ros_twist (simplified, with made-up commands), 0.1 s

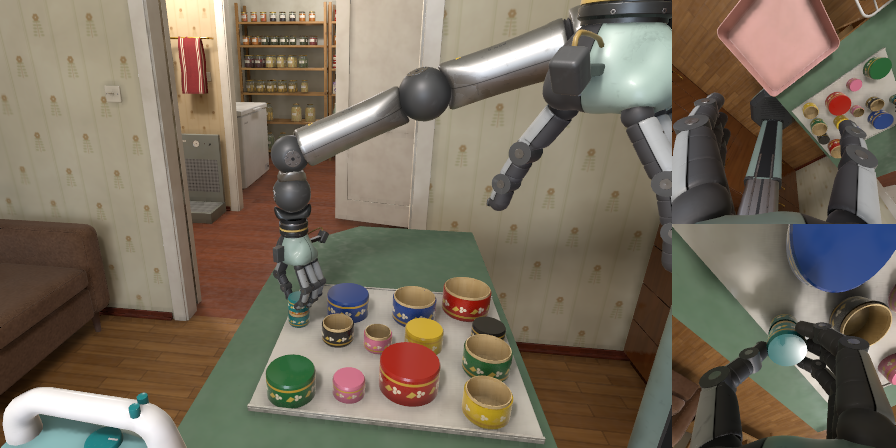R 466 -651 74, 0 4 -100, -22 98 4, 40, tips 0 -26 144, 23 21 146, 0 32 147, -23 21 146. L 554 -85 441, 0 0 -100, 0 -100 0, 126, tips 0 76 145, 23 -74 147, 0 -74 147, -23 -74 147. Base. Camera 932 54 564, -59 -73 -36, -78 63 0

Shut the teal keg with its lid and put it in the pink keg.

right_twist: {linear: {x: -0.002, y: -0.001, z: -0.032}, angular: {x: 0.00, y: 0.00, z: 0.00}}
right_gripper: {position: 0.025}
right_thumb: {thumb_x: 0.000, thumb_y: 0.000, thumb_z: 0.000}
right_index: {index_x: 0.000, index_y: 0.000, index_z: 0.000}
right_middle: {middle_x: 0.000, middle_y: 0.000, middle_z: 0.000}
right_ring: {ring_x: 0.000, ring_y: 0.000, ring_z: 0.000}
left_twist: {linear: {x: 0.000, y: 0.000, z: 0.000}, angular: {x: 0.00, y: 0.00, z: 0.00}}
left_gripper: {position: 0.126}
left_thumb: {thumb_x: 0.000, thumb_y: 0.000, thumb_z: 0.000}
left_index: {index_x: 0.000, index_y: 0.000, index_z: 0.000}
left_middle: {middle_x: 0.000, middle_y: 0.000, middle_z: 0.000}
left_ring: {ring_x: 0.000, ring_y: 0.000, ring_z: 0.000}
cmd_vel: {linear: {x: 0.000, y: 0.000}, angular: {z: 0.00}}
